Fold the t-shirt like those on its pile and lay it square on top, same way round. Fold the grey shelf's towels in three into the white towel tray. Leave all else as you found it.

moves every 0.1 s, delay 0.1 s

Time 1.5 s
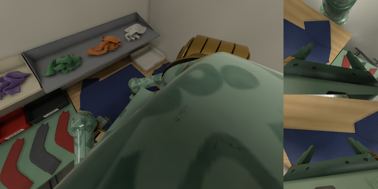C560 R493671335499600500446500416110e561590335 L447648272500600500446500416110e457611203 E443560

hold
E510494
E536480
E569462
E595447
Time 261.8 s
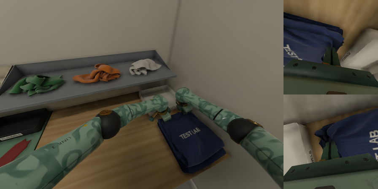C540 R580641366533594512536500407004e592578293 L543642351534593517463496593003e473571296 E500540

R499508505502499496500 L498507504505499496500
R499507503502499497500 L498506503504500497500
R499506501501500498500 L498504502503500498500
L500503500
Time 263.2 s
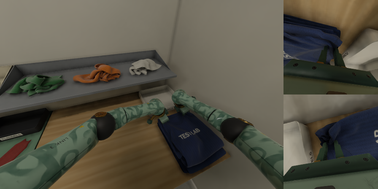C540 R580645368538591515536500407022e587580295 L542646353539589524462492592022e467574297 E500540

L500500499
hold
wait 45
R499500504 L498499503
R497499507 L496499507
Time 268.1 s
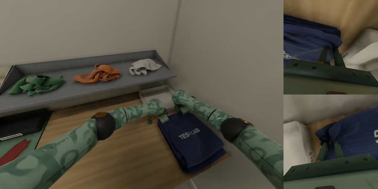C540 R580645368538591515536500407022e587580295 L542646353539589524462492592022e467574297 E500540

R496499510 L495499510
R497499512 L495498511
R498497510 L495497509
R497495508 L495495507
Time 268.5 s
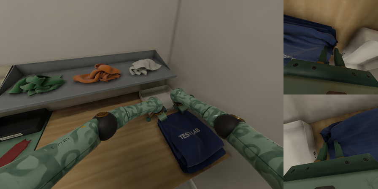C540 R578645373538591514536500407022e581578298 L540645357539589523462492592022e469574296 E500540

R498492507 L495492506
R498488506 L495489505
R499488504 L496490503
R499491502 L498492501
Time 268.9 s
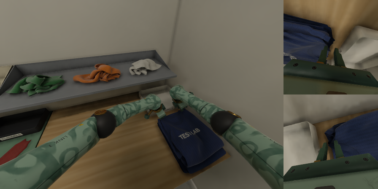C540 R577641376538591515536500407022e578575300 L538642360539589524462492592022e468572297 E500540

R500495500
L500498500
hold
hold
hold
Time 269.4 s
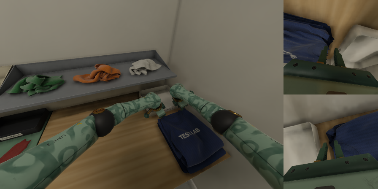C540 R577640376538591515536500407022e578575300 L538640360539589524462492592022e467572298 E500540

R499490496503498500514 L500490495502500500518
R498479491505495500500 L499478489503500500500e473490513
R497468486507493501500 L497468485505500501500e467483516
R495461484509491501500 L496463483506500501500e469479514
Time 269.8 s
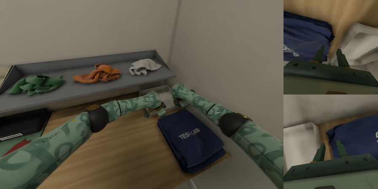C540 R577634373537590521540505409036e585576298 L538634357539588527462489592040e461570300 E500540

R495458486509490500500 L494459485506500501500
R494456490507491500500 L493457489505500500500
R494456493505491498500 L492457492504500500500
R494456495503491497500 L491456493504500500500
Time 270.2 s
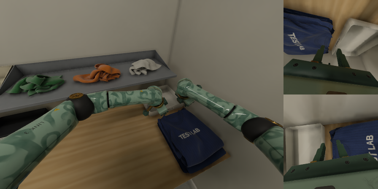C540 R574616368533587537553516416036e600574292 L535617352538586535462481590040e449560306 E500540

R495456495502491497500 L491456494504501500500
R495454496502491497500 L492455494504501500500
R495455496502491496500 L491455495504501500500
R494456497502491496500 L490455495503501500500
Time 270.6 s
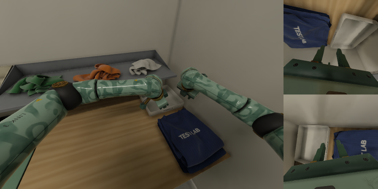C540 R572597366531584545564516425036e605567292 L532598349538583540462475589040e442550308 E500540

R493456497502491496500 L489456495503501500500
R492457498502490496500 L488457496504500501500
R490458499502490497500 L486458498504500501500
R487460501502490497500 L485460501503500501500
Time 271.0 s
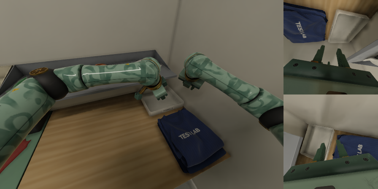C540 R569578365529580552575514436036e606559294 L527579347538581544463470588040e436539308 E500540

R484461504502489497500 L482461506502499500500
R481461507502488497500 L479462510502499501500
R478462509502489497500 L477462513503499501500
R478464510502490498500 L477464514503499501500
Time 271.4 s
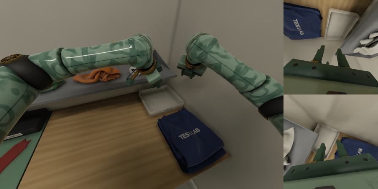C540 R562561367523578559586512450036e603551297 L518563350537580547463466586040e430530306 E500540

R482471508502491498500 L481471513502499500500
R487480505501494499500 L487480509502499500500
R494490503501497499500 L493490505
L498496501
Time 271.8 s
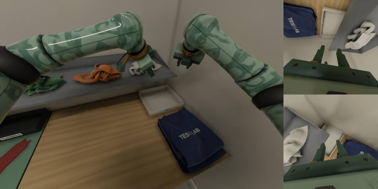C540 R555551371519576562591511460036e597545301 L511552355536578550461463585040e425524304 E500540

hold
R500499499
B500500501
B501496511
B503491529
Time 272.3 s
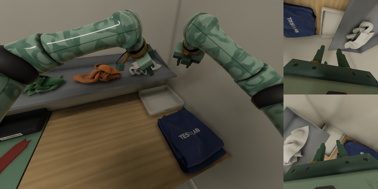C540 R555550371519576563591511460036e597545301 L511551355536578551461463585040e425524304 E500540

B504486545
B505484551
B505485546
B503490531
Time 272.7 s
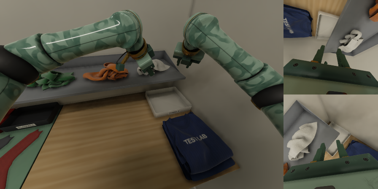C540 R555550371519576563591511460036e596545303 L511551355536578551461463585040e424524303 E500540

B501496513
hold
hold
hold
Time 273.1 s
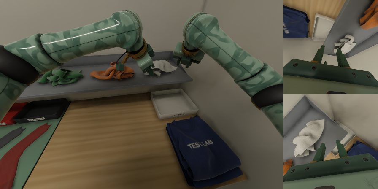C540 R555550371519576563591511460036e597545301 L511551355536578551461463585040e425524304 E500540

L500500500
hold
hold
R501499505500500500496 L500502501503501502496
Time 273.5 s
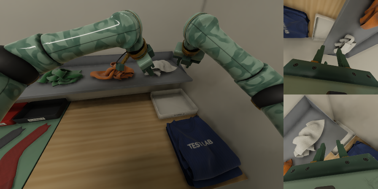C540 R555550371519576563591511460036e597545301 L511551355536578551461463585040e425524304 E500540

R502500513500499499500 L501504504507503505500
R503501520501498499500 L502507508510504508500
R504502524501498499500 L502508511511505509500
R504503526501498499500 L502508513512505509500
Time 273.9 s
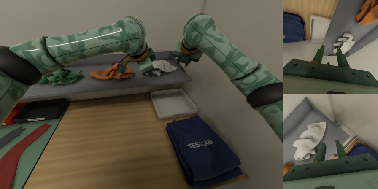C540 R556550376519575563592510461032e595546302 L511553357533576556467454582040e426525305 E500540

R504504526502498499500 L502508515513505509500
R504505527502498499500 L503507516513505509500
R505505528501498498500 L504507518513505509500
R505506529501498498500 L504506519513505509500
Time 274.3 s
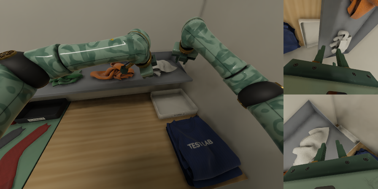C540 R558553388518574564593509464032e590547304 L512557364527569567481436574036e429527306 E500540

R505507529502498499500 L503506519513505509500
R505509529 L504506520511504508500
R505512529502499499500 L505507521508503507500
R505519530 L505506524505502504500
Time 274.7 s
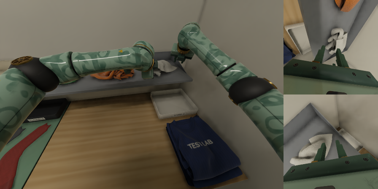C540 R560557402517574565594508466032e583545306 L514560374523559577497421561036e433531307 E500540

R505526530 L506506525
R504524524 L505505521
R502517517 L504503514
R501508508 L502500507
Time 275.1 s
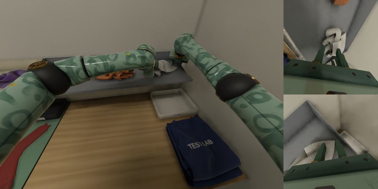C540 R562567413518573566594508466032e572543308 L516563383523558578500419559036e439534307 E500540

hold
hold
hold
R500502500 L503500501
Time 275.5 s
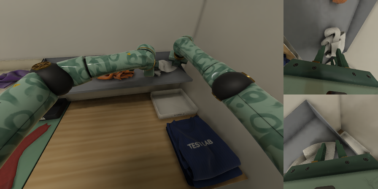C540 R562568415518573566594508467032e568542309 L517563385523557579500419559036e440535308 E500540

R499505499 L506500504
R499507499 L507500506
R499506499 L505500507
R499506499 L502500509
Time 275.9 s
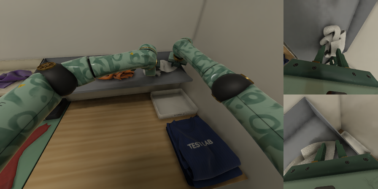C540 R562570415518573567594508467032e569543309 L519563387523558578500419559036e443535308 E500540

R499505499 L500499510
R500505499 L498499512
R500504499 L498499512
R500503499 L498499510
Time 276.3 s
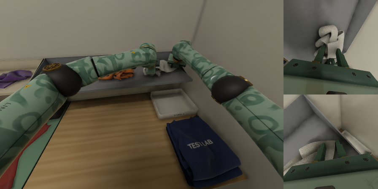C540 R561573415518572567594508467032e569545309 L519564392523558578500419559036e446536308 E500540

R500504499 L498499508
L499500505
hold
hold
